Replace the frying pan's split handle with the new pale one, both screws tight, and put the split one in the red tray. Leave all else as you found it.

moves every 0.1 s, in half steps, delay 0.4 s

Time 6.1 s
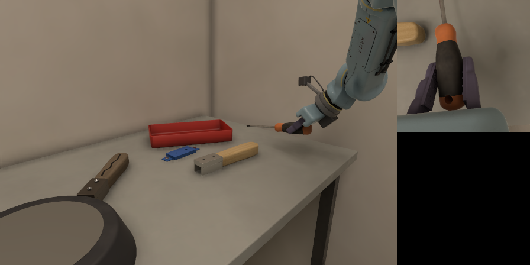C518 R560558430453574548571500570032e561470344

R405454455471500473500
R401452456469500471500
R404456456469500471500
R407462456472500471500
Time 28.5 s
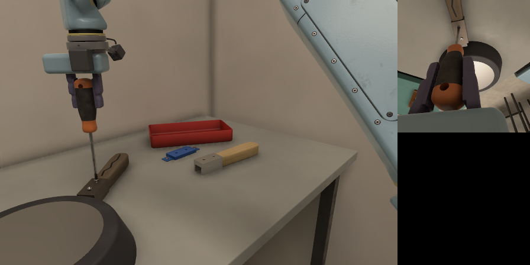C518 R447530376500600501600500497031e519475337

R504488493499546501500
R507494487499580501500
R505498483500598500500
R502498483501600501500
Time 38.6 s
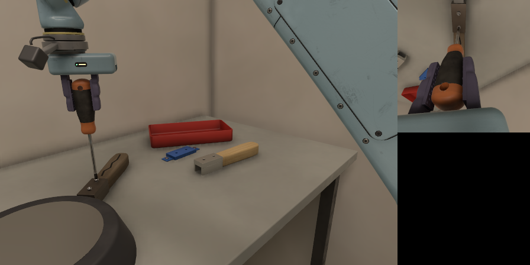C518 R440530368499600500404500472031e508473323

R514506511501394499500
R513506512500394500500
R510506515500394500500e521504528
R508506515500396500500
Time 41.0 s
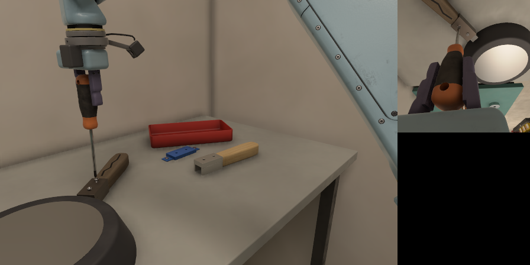C518 R448528372500600500574500433031e519472332

R484498491500604500500e483502486
R483500492500604500500
R481500496500604500500
R483500501500604500500
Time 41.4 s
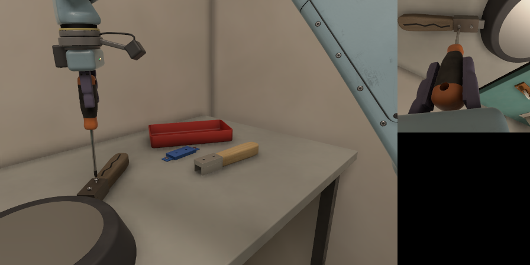C518 R446529369500600500509500400031e517471328

R483500503501606501500
R485500508501610501500
R483498512499610501500
R486500515499610501500
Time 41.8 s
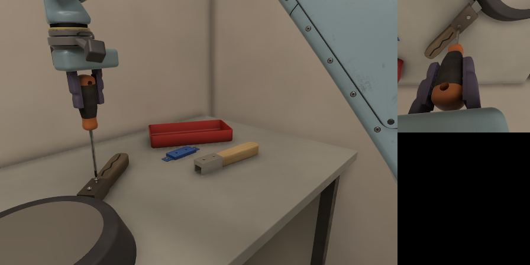C518 R443528368501600500436500423031e512471325

R491500516500610500500
R495498517500614500500
R498500520500616500500
R503500520501616501500
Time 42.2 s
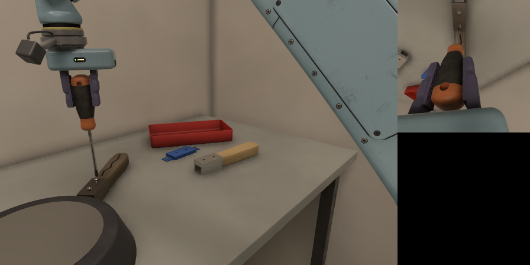C518 R439528369500600500400500494031e507474323

R506500517501612501500
R509500517500612500500
R512500514500602500500
R509500508500564500500
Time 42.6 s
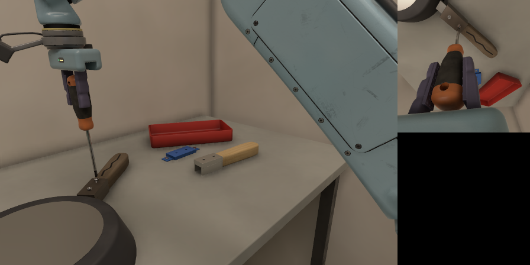C518 R438528373500600500430501571031e502477322

R504504501500528500500
R501512501500510500500
R499512499500492500500
R494508495500448500500
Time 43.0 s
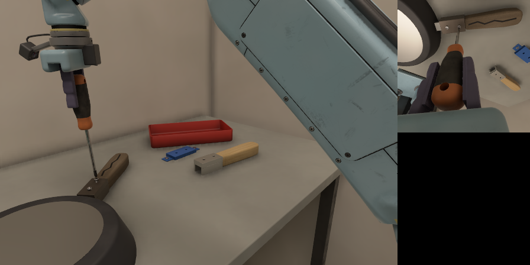C518 R439528376501600500504500600031e499478320

R490506488500408500500
R490506485499390499500
R491506483499386499500
R495506482499384499500
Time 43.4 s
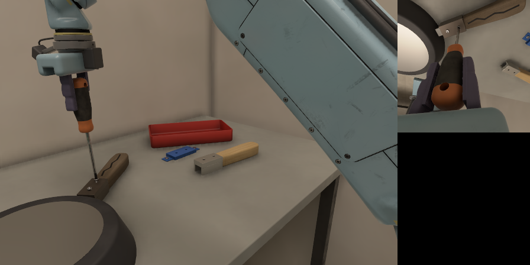C518 R440530377500600500515500599031e499478319

R501506482499384499500
R504506481499384499500
R508506483499386499500
R511506486500388497500
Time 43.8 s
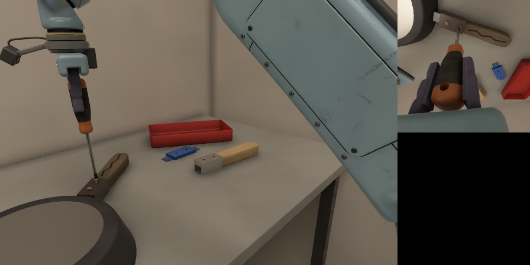C518 R438530374500600501444500583031e501477321

R514506488500386497500e529488513
R518506492500386500500e532488516
R520506497500388500500e529490513
R517506499501392499500e523494513
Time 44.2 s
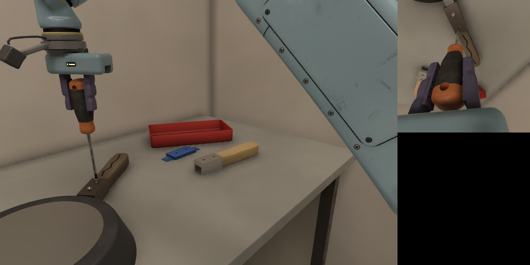C518 R439530370500600500401500512031e505474322

R517506502501392499500
R517506505501392499500
R516506509501392499500
R513506512501396499500
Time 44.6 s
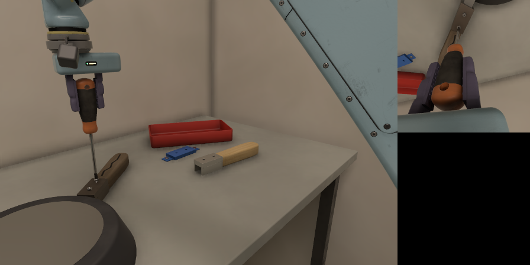C518 R442530368499600500424499435031e512472324

R510506515500394500500
R508506518500394500500
R503506517500396500500
R501506517500400500500
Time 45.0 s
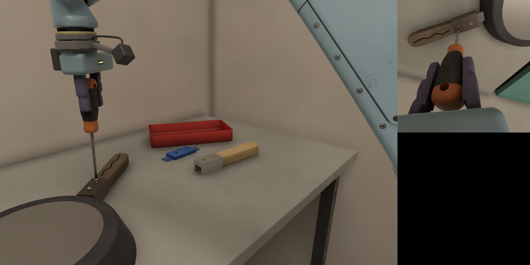C518 R446530368500600500493500400031e516471327

R498506517500400500500
R495506517500400500500
R493506516500402500500
R493506510500432500500
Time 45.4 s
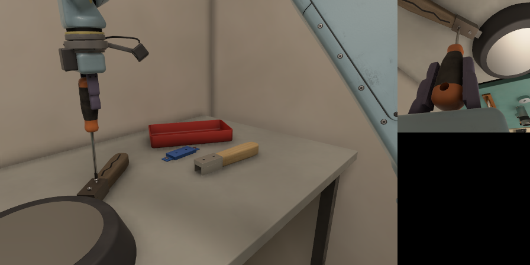C518 R448530372500600500565500424031e519472332

hold
R499506501500492500500
hold
hold
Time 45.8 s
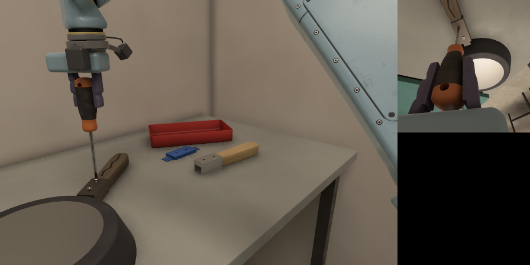C518 R447530375500600501599500487031e519475336

R500498500500504500500
R501490499500514500500
R504488493500548500500
R507492487499582501500
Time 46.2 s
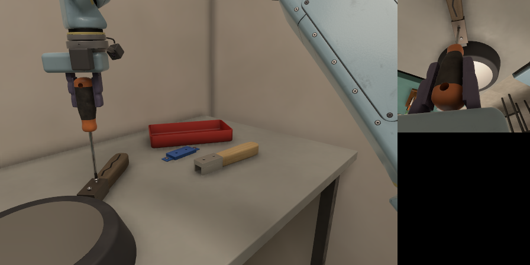C518 R447530376500600501600500499031e519475337

R505500486499598501500e504486484
R502500483500600500500e501488482
R498500482500600500500e495490479
R497500483500600500500
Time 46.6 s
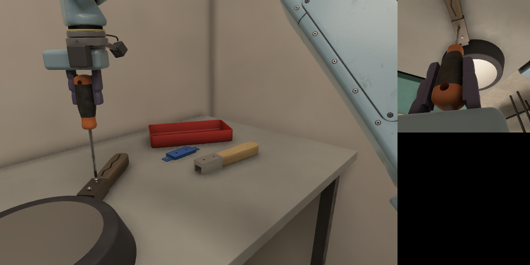C518 R447528375500600500598500482031e519474336

R494498486500602500500
R490498488500602500500
R487500488500602500500
R484500491500604500500
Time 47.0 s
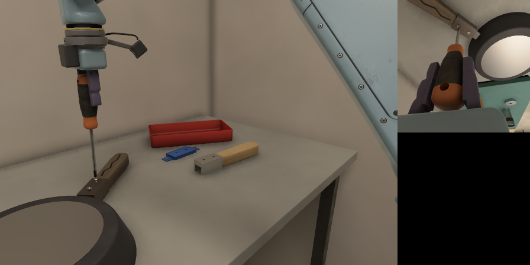C518 R447528371500600500561500421031e519472332

R484500493501604501500
R483500498500606500500
R483500501500604500500
R480500503500606500500
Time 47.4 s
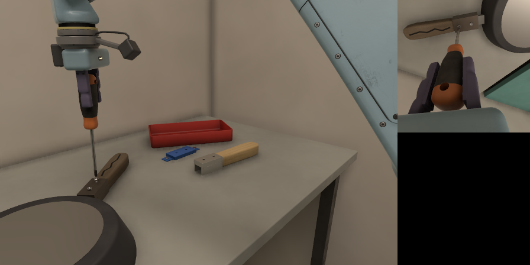C518 R445528368500600500489500401031e516471327

R483500506500610500500
R485498510500612500500
R488500513500610500500
R491500516501610501500
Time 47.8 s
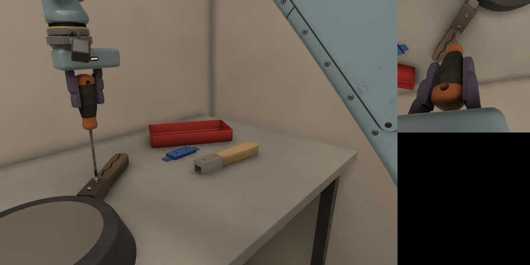C518 R442528368500600500422500437031e511472324

R493500519500612503500
R498500520499614501500
R502500521500616500500
R506500520500616500500
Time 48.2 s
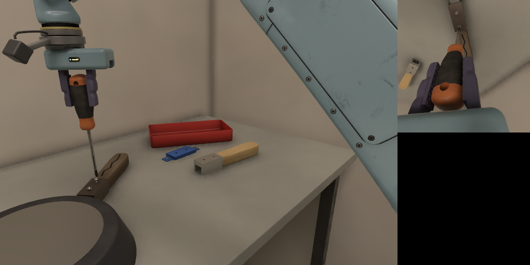C518 R438528370501600500401501514031e505475322

R510500515500614500500e493502496
R512500514500600500500e498500496
R509500508501568501500
R503504503500530500500
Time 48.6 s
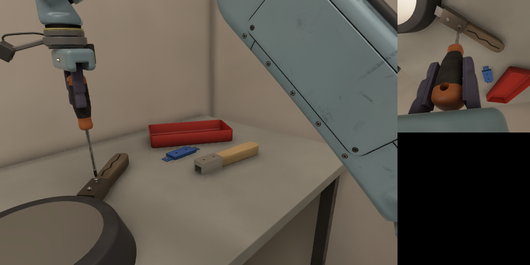C518 R438528374500600500445500584031e501478321

R501508499500508500500
R500514500500492500500
R494510495500450500500
R488506489500410500500
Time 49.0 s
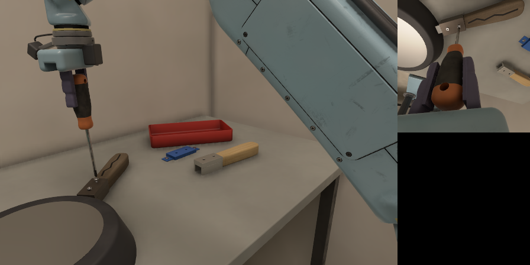C518 R440529377500600500513500599031e499478320

R490506485499390499500
R492506482499386499500
R497506483499388499500
R501506482499390499500
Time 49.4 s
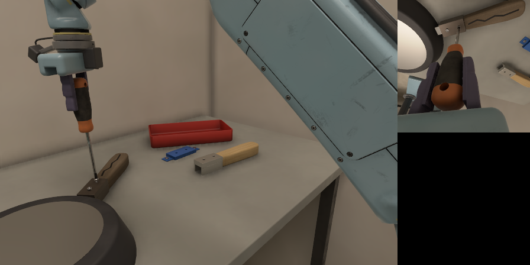C518 R439530376500600500502500600031e500478320

R504506481499386499500
R508506483500388497500
R511506486500390497500
R514506488500388497500
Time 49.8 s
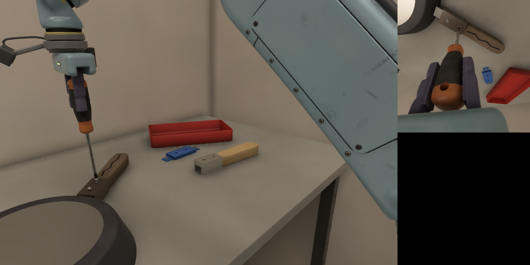C518 R438530373500600500429499570031e502476322

R517506491500388497500
R517506494501386499500
R518506498501390499500
R517506502500390497500
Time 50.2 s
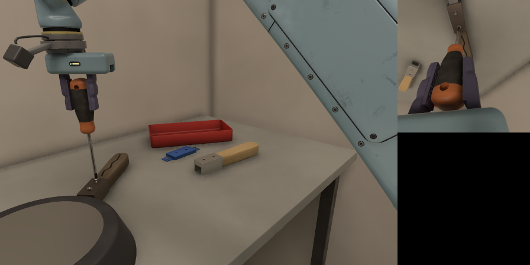C518 R439530369500600500400500495031e507474323

R516506507499394499500
R516506509500392500500
R514506511500394500500e523502525
R510506512501398499500
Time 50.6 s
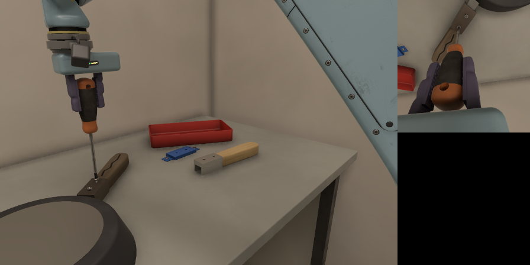C518 R443530367500600500436500423031e513471324

R508506515500398500500
R506506517500398500500
R502506518499396499500
R499506518499398499500
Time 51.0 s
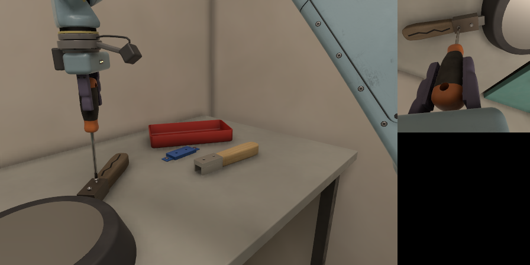C518 R446530369500600500509500400031e517471328

R498506514500414500500
R497506509500452500500
hold
hold
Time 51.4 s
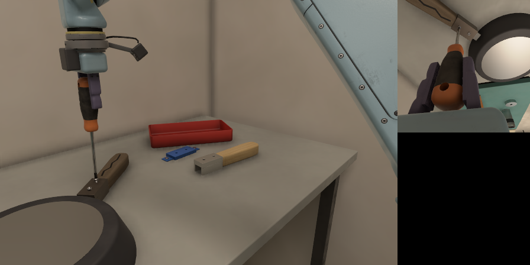C518 R448530372500600500575500434031e519472333

R500506500
R500500500500502500500
R500486500500510500500
R497476500500524500500
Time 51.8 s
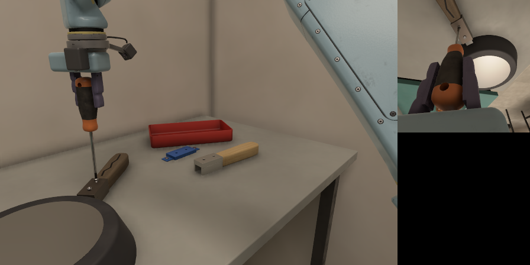C518 R447530374500600500594500467031e520474336

R499480499500544500500
R499494499500562500500
R497498500500578500500
R496498499500592500500
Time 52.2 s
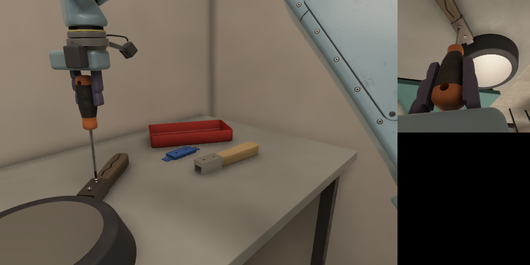C518 R447528374500600500592500461031e520474335

R496500499501598501500
R497500497501600501500
R497500497500602500500
R496500499500604500500
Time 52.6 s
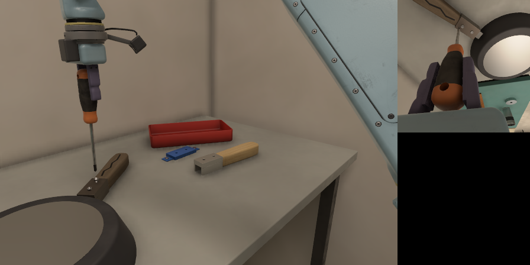C518 R447526374500600500562500421031e518473333

R496498499500604500500e491500492
R496498499500602500500
R497500500500602500500
R497500497501602501500
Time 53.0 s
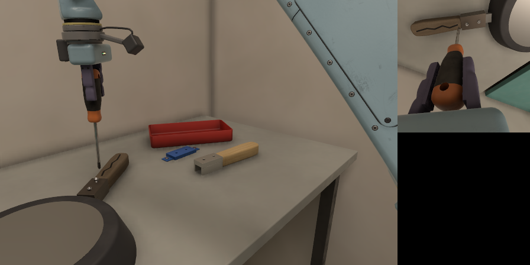C518 R446526374500600500490500400031e515472330

R497498497501602501500
R496498499499604501500
R496500499499604501500
R497500500500602500500
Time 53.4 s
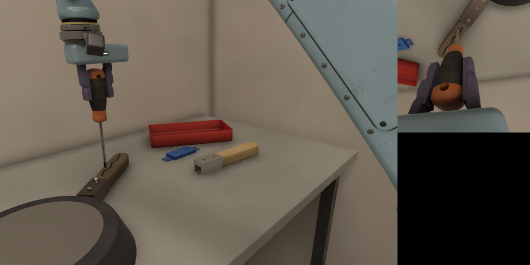C518 R445526373501600500424500435031e513472327

R496500499500604500500
R496500499500604500500
R496500499500604500500
R497498497500602500500
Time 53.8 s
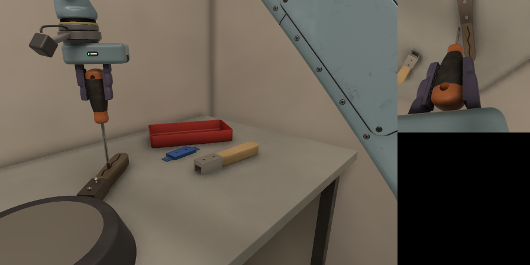C518 R444526373500600500400500506031e510472324

R496500499500602500500
R497500500500604500500
R497500500501604501500
R499498499501602501500
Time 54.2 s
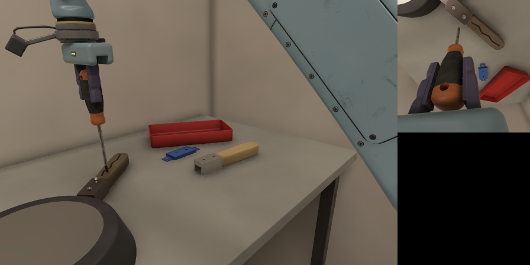C518 R443526373500600500433500574031e507473321

R497498497499602501500
R496500499499596501500
R496500499500582500500
R499498499500570500500e493504493
